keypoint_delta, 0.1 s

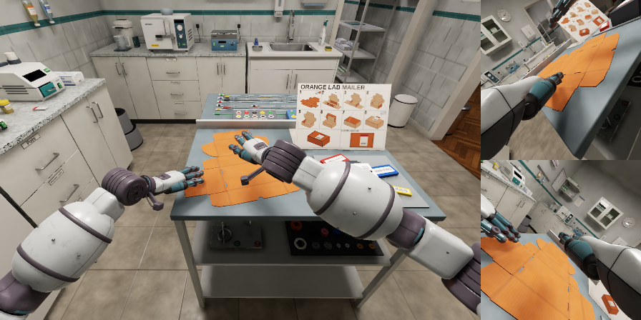R 44 489 586, 0 92 38, -34 -36 87, 35, tips 72 128 91, 37 178 119, 6 189 126. L -214 607 543, 9 98 17, -45 19 -87, 34, tips 73 -128 92, 37 -175 123, 6 -189 126. Base. Head 0 38. Camera 1457, 0 62 79, 100 0 0

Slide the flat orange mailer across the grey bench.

R494546505486506465490513479t500500500i500500500m500500500 L500500500498502496502500504t500500500i500497497m500500500 B500500500
